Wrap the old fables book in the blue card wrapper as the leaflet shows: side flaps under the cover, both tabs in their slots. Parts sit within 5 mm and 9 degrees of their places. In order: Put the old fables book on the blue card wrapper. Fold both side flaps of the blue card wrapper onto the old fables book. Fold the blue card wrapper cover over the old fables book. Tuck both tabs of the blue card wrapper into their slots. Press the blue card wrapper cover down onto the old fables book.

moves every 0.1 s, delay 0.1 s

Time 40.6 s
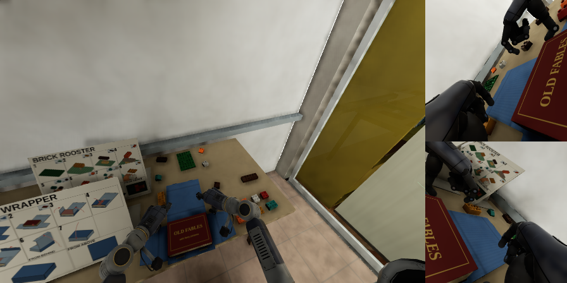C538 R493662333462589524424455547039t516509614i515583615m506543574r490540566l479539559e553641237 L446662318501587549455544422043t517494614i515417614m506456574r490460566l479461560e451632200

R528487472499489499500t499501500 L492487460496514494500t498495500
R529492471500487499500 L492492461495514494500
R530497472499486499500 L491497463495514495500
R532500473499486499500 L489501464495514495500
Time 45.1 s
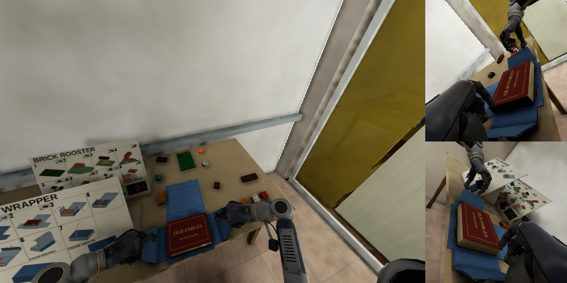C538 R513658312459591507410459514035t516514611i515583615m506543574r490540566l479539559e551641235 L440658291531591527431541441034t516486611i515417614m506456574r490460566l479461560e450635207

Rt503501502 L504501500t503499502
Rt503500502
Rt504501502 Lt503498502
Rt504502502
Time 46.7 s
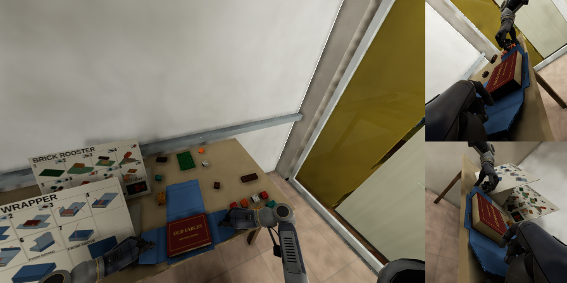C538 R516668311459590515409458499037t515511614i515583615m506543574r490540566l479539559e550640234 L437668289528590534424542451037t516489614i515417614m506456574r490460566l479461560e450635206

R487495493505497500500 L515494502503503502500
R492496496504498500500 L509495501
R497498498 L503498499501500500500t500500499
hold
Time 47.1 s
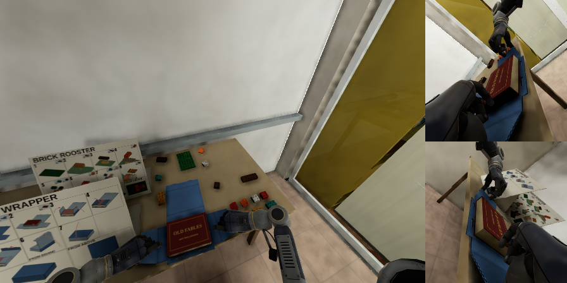C538 R511667309458589519409459491038t515510614i515583615m506543574r490540566l479539559e551640231 L443667290527589536421542456038t515489614i515417614m506456574r490460566l479461560e450633202

hold
Rt500501499
R499494497502499500500t500496507i500506510 L502493501500501500500t500505507i500494509
R494481493506497500500t496493511i501508511 L506480505498503499500t500509512i500493511
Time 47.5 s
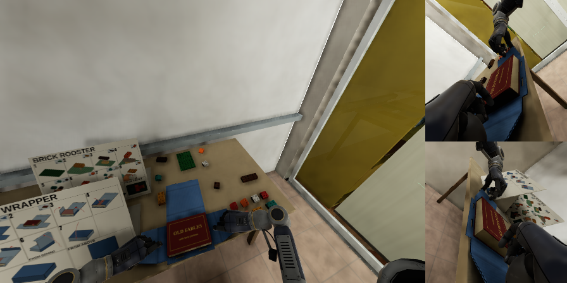C538 R511666309458589520409459491038t515510614i515583616m506543574r490540566l479539559e551640230 L443666290527589536421542456038t515490613i515416615m506456574r490460566l479461560e450633202

R489471490510496500500t501496510i501505507 L510470511496505498500t499505510
R483468488513495501500t497502504 L513466519494506496500t496498504
R477470486514493501500t503503501 L518468527493506496500t499495500
R471475485513493500500t502504499 L523473533493506496500t501495499
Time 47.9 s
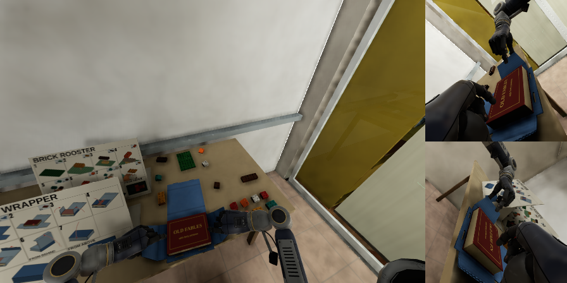C538 R506656306456585529410461480049t514504625i515591625m506543574r490540566l479539559e552639227 L447655295532590529420542458050t514498625i515410625m506456574r490460566l479461560e448637212

R468484485513495499500t505501499 L527480533494505497500t504498499
R467493485514497499500t503500499 L530489528496504498500t504499500
R468501485514498499500 L530498519499504499500t503499500
R472508486514498499500 L526505511501503499500
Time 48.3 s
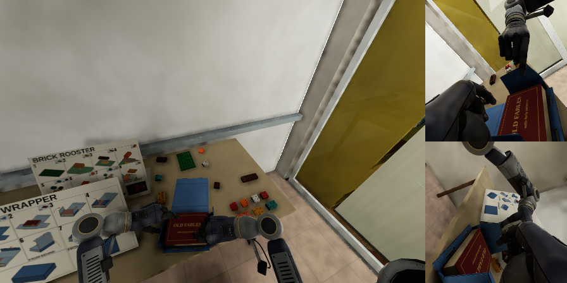C538 R490648299455577545412469465049t518503624i515591625m506543574r490540566l479539559e557637218 L460647309539591518418542461049t517497624i515410625m506456574r490460566l479461560e449641232

R476514489514500497500 L522510506501502498500
R481518492514502496500 L517514503501500497500t501498500
R485519494512504495500t501501500 L512514502502500497500
R489518497510507493500 L508513501502500498500
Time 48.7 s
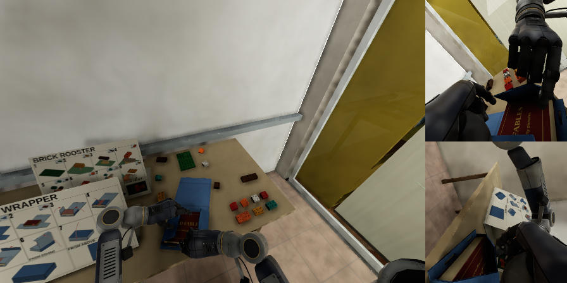C538 R481654296460568561410482460048t516504624i515591625m506543574r490540566l479539559e562634212 L469651313541589518418545464048t518496624i515410625m506456574r490460566l479461560e448641229

R492516498508508492500t503501501 L505511501t500498501
R494515499506508492500t504501501 L502508500
R495513501504507494500 L501504500500500499500
R497510501501505497500
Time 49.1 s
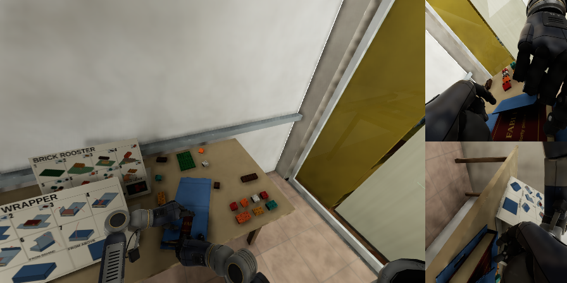C538 R478659296474564572405497469048t513504624i515591625m506543574r490540566l479539559e563633211 L471655313542589519419546464047t518495624i515410625m506456574r490460566l479461560e447641227

R499508500 L500501500t500501500
R501507500499501500500
R501507500t506503501 L499496501500498501500t500502500
R501507501 L497486503499494502500t500502500
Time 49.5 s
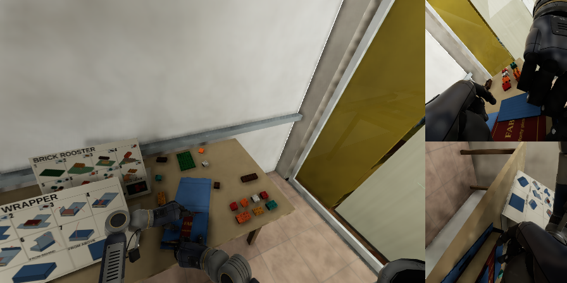C538 R477662296479563575404501473049t511503624i515591625m506543574r490540566l479539559e562632210 L471655313543589518419546464046t518494624i515410625m506456574r490460566l479461560e447641228

R501507501t508504501 L495479506498491504500t499503500
L494479511496488507500
Rt510504501 L495482514495486508500t499502500
L496486516495485508500
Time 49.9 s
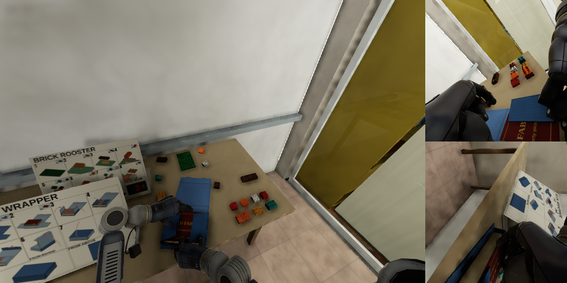C538 R477663296480563575404501473049t509503624i515591625m506543574r490540566l479539559e562632210 L468648316534592520422540452049t518497624i515410625m506456574r490460566l479461560e448641230

L497490517495485507500
Rt511504501 L497492518494485507500
L497494518494485507500t499499500
Rt511505501 L497496518494485506500t498499500
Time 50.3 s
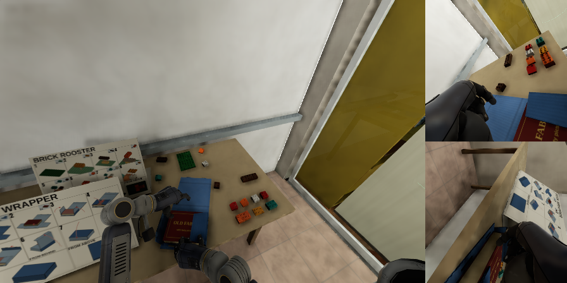C538 R477662296480563575404501473049t509503624i515591625m506543574r490540566l479539559e562632210 L466643325517597517433524430050t517498624i515410625m506456574r490460566l479461560e450641238

L497498519493485506500
L497499520492486506500
L497500520492486505500e515495525
Rt512505501 L497501520492485504500
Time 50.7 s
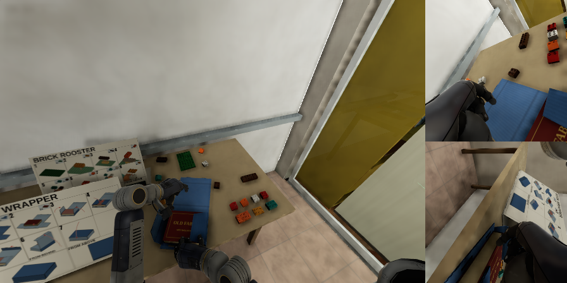C538 R477662296480563575404501473049t509503624i515591625m506543574r490540566l479539559e562632210 L464642332507599510447512416050t515498624i515410625m506456574r490460566l479461560e453640246

L498502521492485504500
L497502522492485504500
L496503521492485504500
Rt512505501 L496504522491485503500
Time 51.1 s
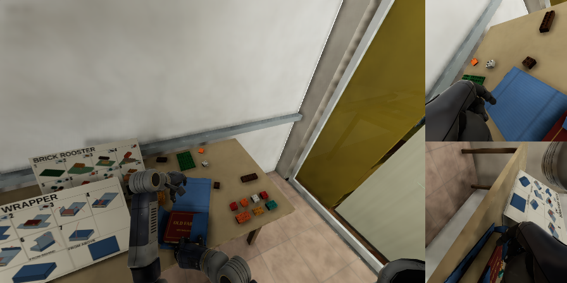C538 R477662296480563575404501473049t509503624i515591625m506543574r490540566l479539559e562632209 L463643342499600496471496405049t515498624i515410625m506456574r490460566l479461560e460635260

L496505523491486502500
L495506523491486502500
L495507523491485501500
Rt513505501 L495508524492485500500
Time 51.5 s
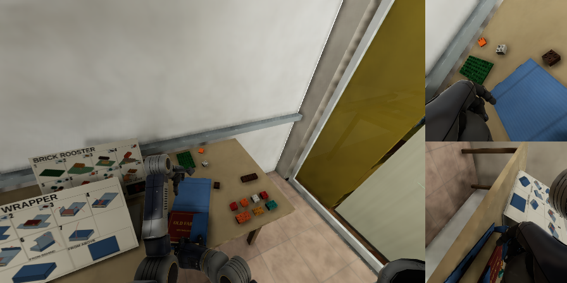C538 R477662296480563575404502473049t509504624i515591625m506543574r490540566l479539559e561632209 L461646351499598481493481402049t515498624i515410625m506456574r490460566l479461560e464629272

L495510526492485500500
L494512527491485500500
L493512526492487500500
Rt513506501 L494512522495490499500
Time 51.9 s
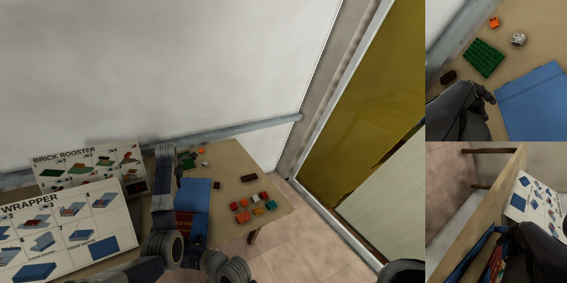C538 R477662296480563575404502473049t509504624i515591625m506543574r490540566l479539559e561632209 L458650363505594467515467407049t515498624i515410625m506456574r490460566l479461560e465619285

L496509515497494499500
hold
hold
L500500499
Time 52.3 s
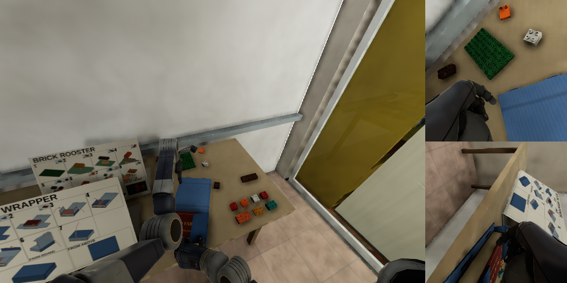C538 R477662296480563575404502473048t510504624i515591625m506543574r490540566l479539559e562632209 L457653368509593463522462410049t515498624i515410625m506456574r490460566l479461560e464616288

hold
Rt513506501
L500500500500499500500e496501500
Le491503500
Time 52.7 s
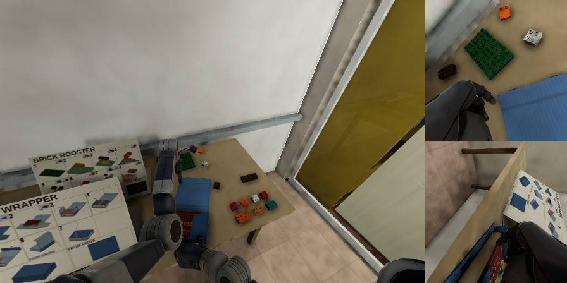C538 R477662296480563575404502473048t510504624i515591625m506543574r490540566l479539559e561632209 L457653368509593464522463410049t515498624i515410625m506456574r490460566l479461560e463616288

Rt514506501 L498500499500500500500
L489498496502503500500e490507496
L478496493504506501500
L474495487507509501500
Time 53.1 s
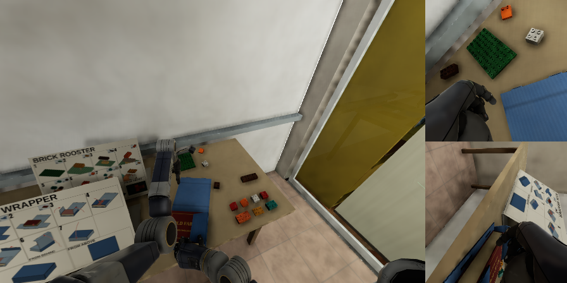C538 R477662296480563575404502473048t510504624i515591625m506543574r490540566l479539559e561632209 L452653366506594466519466408049t515498624i515410625m506456574r490460566l479461560e459619286

L476495481509512501500
L481496478510513501500
L486497477511513500500
Rt514505501 L490497475511514500500
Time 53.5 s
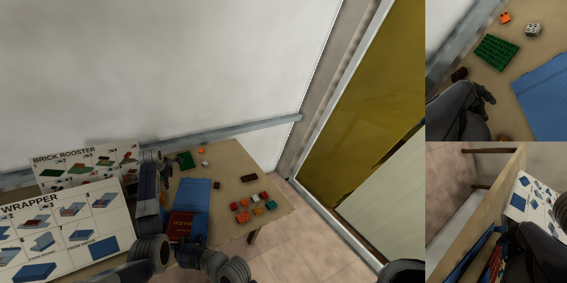C538 R477662296480563575404502473048t510504624i515591625m506543574r490540566l479539559e562632209 L443651358500598481500481402049t515498624i515410625m506456574r490460566l479461560e455629275

L493498474510514499500
L495499472510513499500
L496500470510513498500
L498501466510513497500
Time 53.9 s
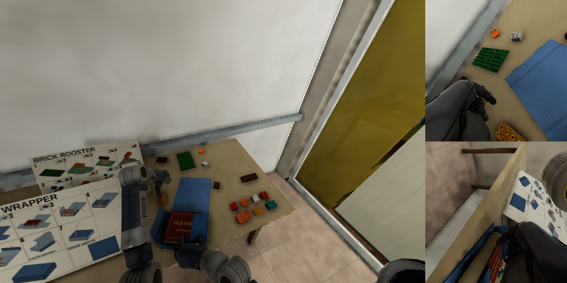C538 R477662296480563575404502473048t510504624i515591625m506543574r490540566l479539559e562632209 L441650346499600498479498402049t515498624i515410625m506456574r490460566l479461560e452637259

L499503463509513497500
L501503467507510497500
L502503474505507498500
Rt515506501 L505504485
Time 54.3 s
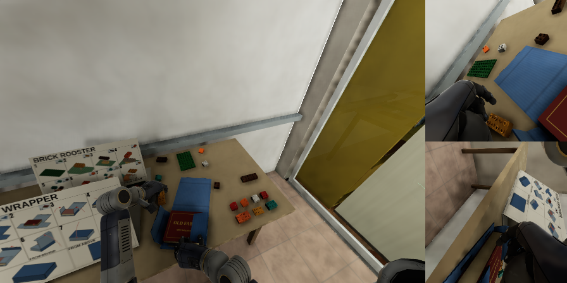C538 R477662297480563575404502473049t510504624i515591625m506543574r490540566l479539559e562632210 L441651334503600509465510407049t515498624i515410625m506456574r490460566l479461560e450640245

L508504494
R501506501497500501500 L513502499
L517500500
L521499499
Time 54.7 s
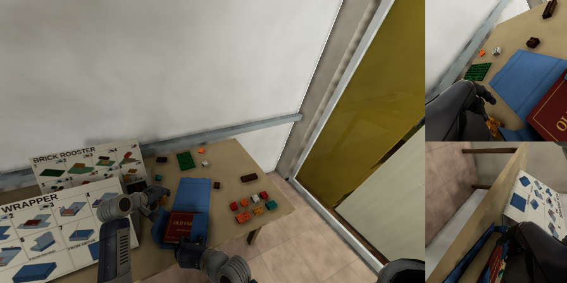C538 R477662296480563575404502473048t510504624i515591625m506543574r490540566l479539559e562632210 L445652331504599510464511407049t515498624i515410625m506456574r490460566l479461560e449641238

Rt515505501 L524499499498499500500
L524502500496497501500
L522507501495495502500
R500507501 L519511501495494502500
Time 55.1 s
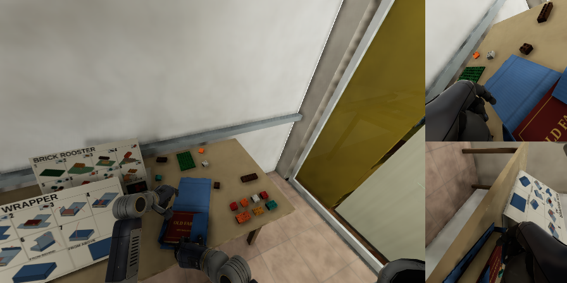C538 R477662297480563575404502473048t510504624i515591625m506543574r490540566l479539559e562632210 L455653330502600506467506406049t514497624i515410625m506456574r490460566l479461560e449641237

Rt515504501 L516514500495494502500t501499500
L512515500494495501500
R501506501 L508515501495496501500
R501502501 L505512501497497501500t502500500
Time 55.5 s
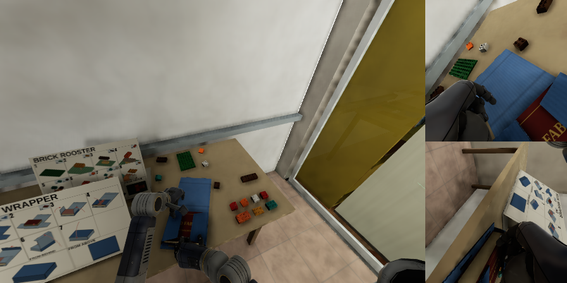C538 R477662297480563575404502473048t510504625i515591625m506543574r490540566l479539559e561632210 L462659330499600497475497403049t514497624i515410625m506456574r490460566l479461560e449641238

R501497502497501502500t515504500 L503508500
R502492503497504502500 L502505500
R502490504498507501500 L501503499500500500500
R502488505499511501500t506501499 Lt504497501
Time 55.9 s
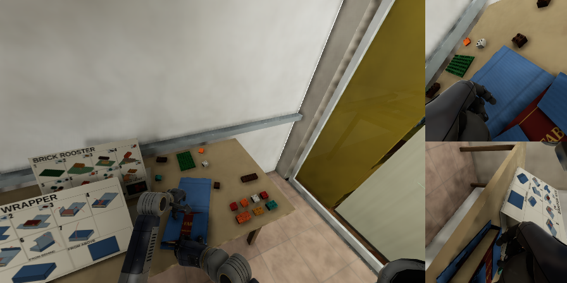C538 R478659298484564575402501478045t522507625i515591625m506543574r490540566l479539559e560632209 L463661330498600495476495403051t513499624i515410625m506456574r490460566l479461560e449641239

R502488506499513501500t503500500 Lt504496501
R500490506499514500500t501499500 Lt505496501
R497493505500514500500t499498500
R492498504500511501500t497499500 Lt505496501
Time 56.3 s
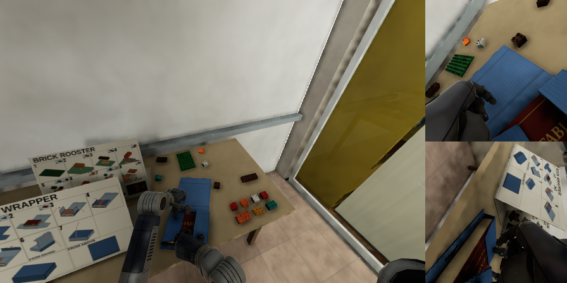C538 R478654300500565576400501499047t524505624i515591625m506543574r490540566l479539559e552631205 L463661330498600495476494403051t513499624i515410625m506456574r490460566l479461560e449641239

R488502503500508501500t496499500
R487506502501504500500t495500500 Lt505495500
R488509501t495500500
R491511501t496501500 Lt506495500
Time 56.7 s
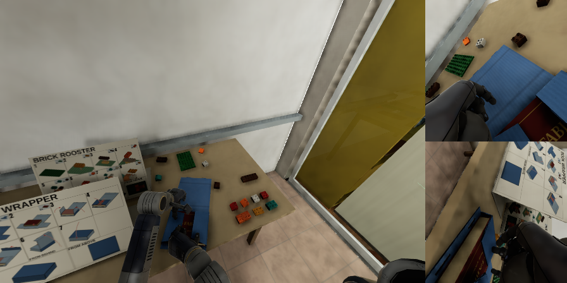C538 R473656301505564577400500507049t518503624i515591625m506543574r490540566l479539559e546630204 L463661330498600495476494403050t514498624i515410625m506456574r490460566l479461560e449641239

R494511500t497501500
R496509500t498501500
R498508500 Lt505495501
R499506500t500502500
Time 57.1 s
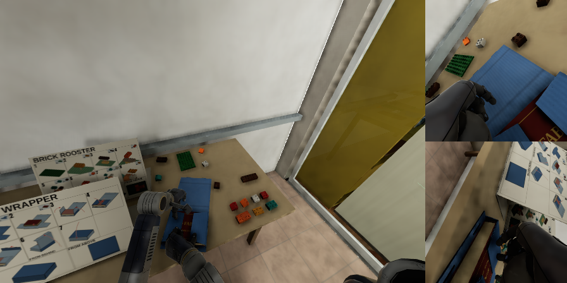C538 R470661302505564577400500506050t513502624i515591625m506543574r490540566l479539559e545630205 L463661330498600495476494403049t516497624i515410625m506456574r490460566l479461560e449641239

R499506500t501502500 L501502499
R499506500t502502500 L501493502499499500500
R500507500t503502500i501501500 L503481508498498500500
R501507500 L506474521495497501500t498501500
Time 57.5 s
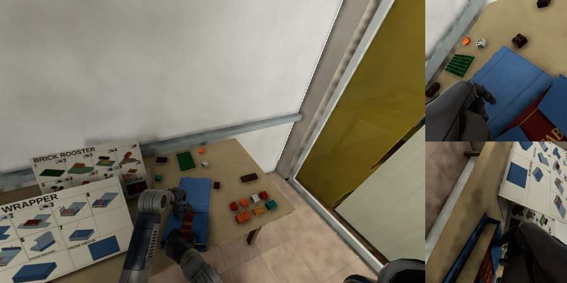C538 R470662302504563577400499506049t512503624i513589625m506543574r490540566l479539559e545630205 L463659331498600493477493403045t519494625i515410625m506456574r490460566l479461560e450641241

R501508500t504502500 L510474533492497502500t496503500
Rt505502500i503502500 L513480541490496502500t496504500
Rt507503501i504502500 L514488545490495502500e521474556
L513496546491496502500
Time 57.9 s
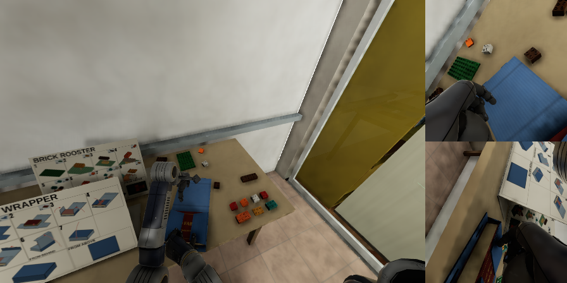C538 R470662302504563578400499506049t511503623i513590625m506543574r490540566l479539559e544630205 L468649348496597478484478404049t515497625i515410625m506456574r490460566l479461560e459632269

Rt508503501i505502501 L513501546491496501500
R500508501498500499500i505502501 L511506546492496501500
Ri506502501 L509510545494497501500
L506511537496498500500
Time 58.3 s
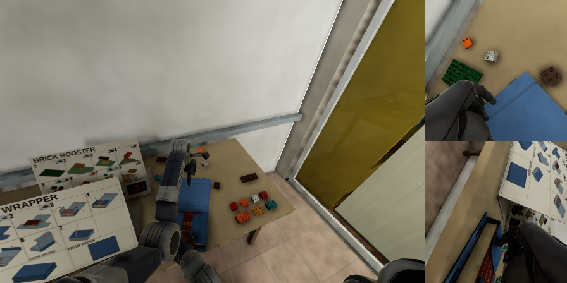C538 R470662302504563577400499506049t512503624i513590625m506543574r490540566l479539559e544630205 L473650366496594466489466407049t515497625i515410625m506456574r490460566l479461560e463620285

L503510527498498500500
L500507515
Rt507504501i506503500
Rt506504501 L499502500
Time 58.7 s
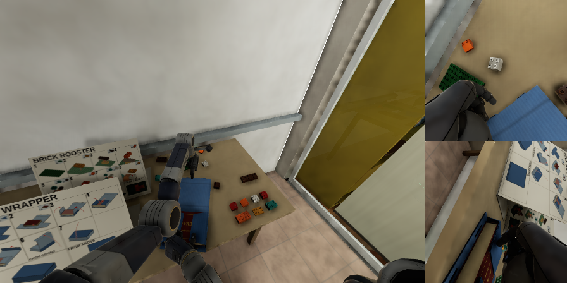C538 R470662302504563577400499506049t512503624i514590625m506543574r490540566l479539559e544630205 L475653375496593462491462408049t515497625i515410625m506456574r490460566l479461560e463608295

hold
Rt506504501i506503501
hold
L500503500t500499499i500505493
L500512502t500494493
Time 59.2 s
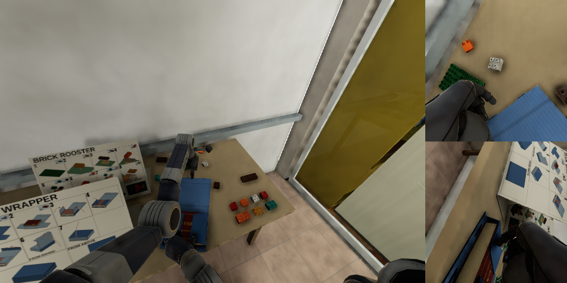C538 R470662302504563577400498507048t512504624i515590626m506543574r490540566l479539559e544630205 L475654376496593463491463408049t515497625i515410625m506456574r490460566l479461560e462608295

L500521502t500494491i500504492
Ri506504500 L500525501i500502494
L499525499t500498496i500500499
L499522496t500496498i500504499m500500499r500500499l500500499
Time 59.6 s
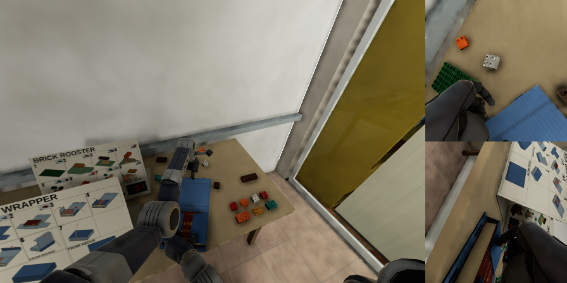C538 R470662302504563578400498507048t512504624i515590626m506543574r490540566l479539559e544630205 L475663376496593463491462408039t515490616i516417615m506456574r490460566l479461560e462609295

L499517494t499499498i500500499m500500501r499500500l500501500
L499511493500501500500t500500498m500500501
L499505494
L499503492i499499500
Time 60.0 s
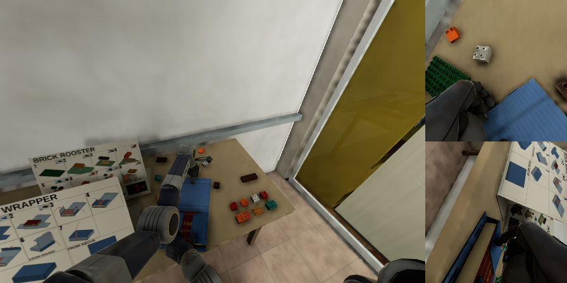C538 R470662302504563578400498507048t512504624i515590626m506543574r490540566l479539559e544630205 L475669374496593463491463408036t515488614i516418614m506456575r490460566l479461560e461612293

Rt506503500 L499502490m500500499
L499502492
L499502495
Ri506504500 L499499496i501504501
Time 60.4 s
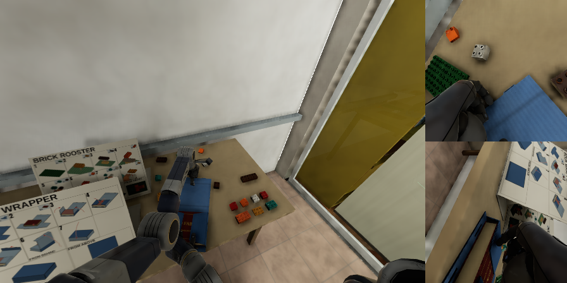C538 R470662302504563577400498506048t512504624i515590626m506543574r490540566l479539559e544630205 L475669372496593464491464407039t515489613i514414614m506456574r490460566l479461560e462615290

L498493496i501505501
Rt506503501 L499484496i501506500
L499474495i501508500
L499465491i501509499
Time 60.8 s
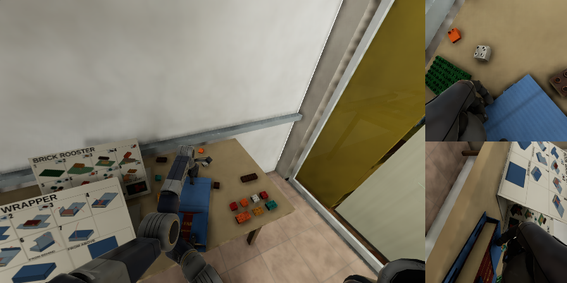C538 R470661302504563577400498506048t512504624i515590625m506543574r490540566l479539559e544630205 L475663371496593464491463407040t515489613i515412615m506456574r490460566l479461560e462615289

L499461486i501510499
Ri506505499 L498461481i501511499
L497463477i501512499
L497467474i501513499
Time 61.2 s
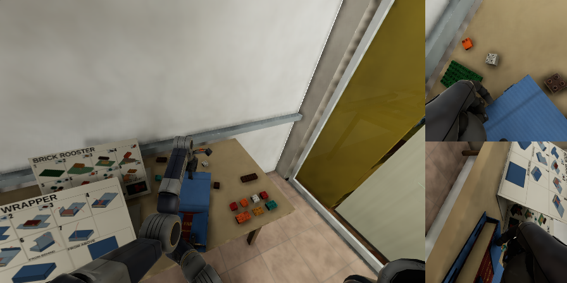C538 R470661302504563577400498507048t512504624i515591625m506543574r490540566l479539559e544630204 L474646366496594465491465407039t515489613i515413614m506456574r490460566l479461560e463616288

Rt506502500 L498476475i501513499
Ri505504501 L498490484
L499504497
L500518509i501506500
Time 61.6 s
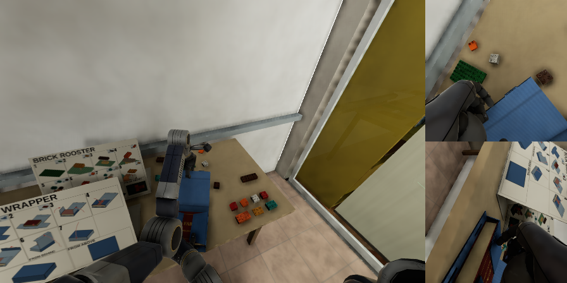C538 R470662302504563578400498507048t512504624i515591625m506543574r490540566l479539559e544630205 L474637359496594465491465407035t515489613i515421613m506456574r490460566l479461560e464617287

Rt506501501 L500528516i501505500
L500535517i501503501
L500538515
L500538511i501503501
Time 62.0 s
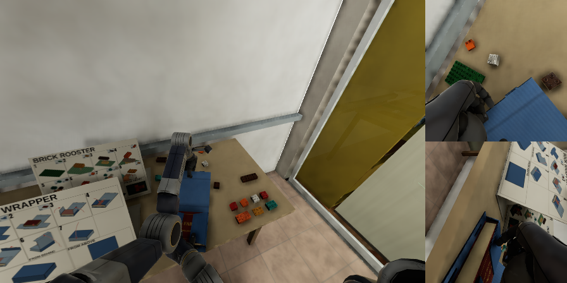C538 R469661302503563578400498506048t512504624i515590625m506543574r490540566l479539559e545630205 L474646366496593464491464407036t515489613i515420614m506456574r490460566l479461560e463615289

L499534509
L500526510
Rt506501500 L500517510
Ri505505500 L499507506i501504499
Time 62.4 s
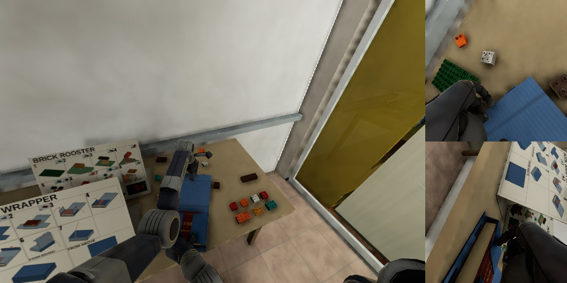C538 R470661302504563578400498506048t512504625i515590625m506543574r490540566l479539559e545630205 L475661373496593463491462408036t515489613i515420615m506456574r490460566l479461560e462612292

L499501502i500500499
Li499496500
L499500500i499495500
hold
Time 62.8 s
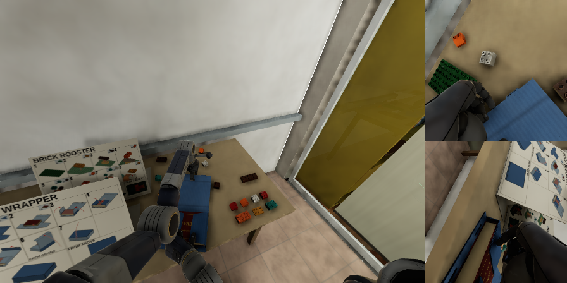C538 R470661302503563578400498506048t512504624i515590625m506543574r490540566l479539559e545630205 L475662374496593463491462408035t515489613i516421614m506456574r490460566l479461560e462611293

Li500498500
L499500500
L499500501
Ri504506500
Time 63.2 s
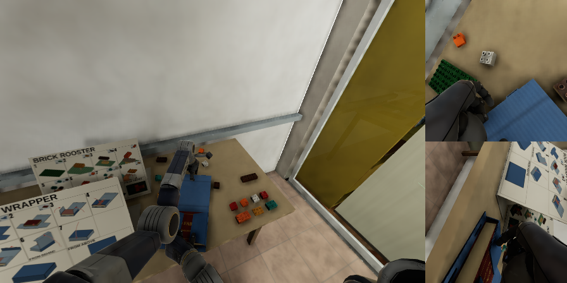C538 R470661302503563578400498506048t512504624i515590625m506543574r490540566l479539559e545630205 L475662374496593463491462408037t515489613i515417614m506456574r490460566l479461560e462611293

L499500500
hold
Rt506500500
Ri505504500
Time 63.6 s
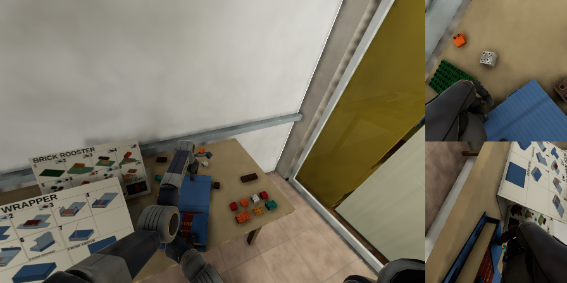C538 R470662302503563578400498506049t512504624i515592625m506543574r490540566l479539559e545630205 L475662374496593463491463408037t515489613i515417614m506456574r490460566l479461560e462611293

Ri505503500
hold
Rt506501501 L499504501
Ri505502501 L499512502
